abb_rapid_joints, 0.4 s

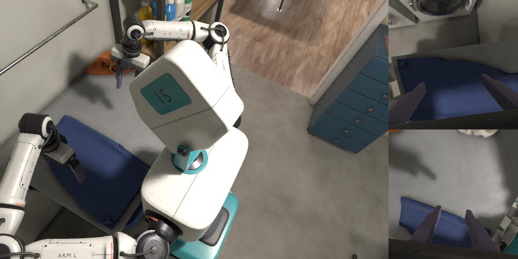R joints 126 52 -105 100 -62 89 -53, 454 -224 393, 7 19 -98, -98 -16 -10, 56. L joints 109 36 -91 100 -73 97 -25, 444 148 344, 1 0 -100, 100 1 1, 128. Torso joints 337. Base. Camera -27 325 1201, 17 -53 -83, -88 -46 12
T_ROB_R: MoveAbsJ [125.7,52.2,-105.3,99.6,-62.0,88.8,-53.1], vmax, fine, tool0;
T_ROB_R: g_MoveTo 55.7;
T_ROB_L: MoveAbsJ [109.2,36.0,-91.0,99.8,-73.4,97.4,-24.9], vmax, fine, tool0;
T_ROB_L: g_MoveTo 127.7;
Set_torso [336.9];
Set_base [0.0,0.0,0.0];

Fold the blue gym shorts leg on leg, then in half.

T_ROB_R: MoveAbsJ [122.5,49.0,-105.4,95.9,-61.8,85.6,-51.2], vmax, fine, tool0;
T_ROB_R: g_MoveTo 58.7;
T_ROB_L: MoveAbsJ [107.2,35.2,-90.8,95.5,-74.3,95.0,-26.3], vmax, fine, tool0;
T_ROB_L: g_MoveTo 118.7;
